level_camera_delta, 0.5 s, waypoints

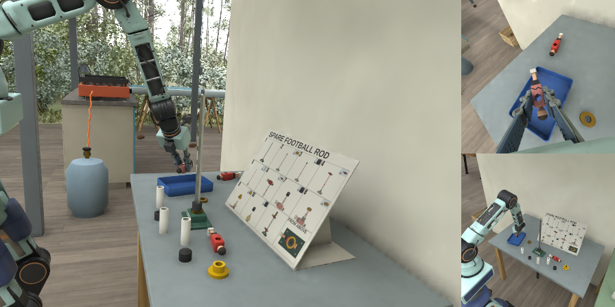R -149 355 1244, 18 80 58, 95 1 -31, 24. Base. Camera 453, 2 23 97, 100 -7 0

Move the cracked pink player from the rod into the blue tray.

R502514500500500499489 B500500500
